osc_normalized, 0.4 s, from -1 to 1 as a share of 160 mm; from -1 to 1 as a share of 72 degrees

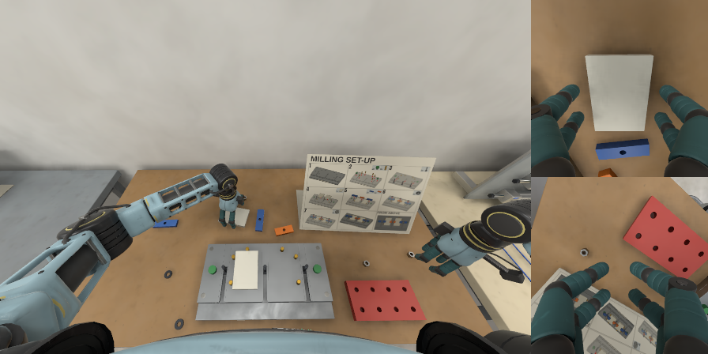R 271 -450 158, 0 0 -100, -57 82 0, 22, tips 19 -19 131, 19 19 131, -19 19 131, -19 -19 131. L 477 126 33, 0 0 -100, 97 -23 0, 89, tips 19 53 131, 19 -53 131, -19 -52 131, -19 53 131. Base. Head 0 50. Camera 130 -2 668, 64 0 -76, 0 -100 0

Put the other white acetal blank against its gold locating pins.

[0.000, 0.000, 0.000, 0.000, 0.000, 0.000, 0.60, 0.000, 0.000, 0.000, 0.000, 0.000, 0.000, 0.000, 0.000, 0.000, 0.000, 0.000, 0.000, 0.001, 0.002, -0.058, 0.000, 0.000, 0.000, -0.60, 0.000, 0.000, 0.000, 0.000, 0.000, 0.000, 0.000, 0.000, 0.000, 0.000, 0.000, 0.000, 0.000, 0.000, 0.000, 0.000, 0.000]
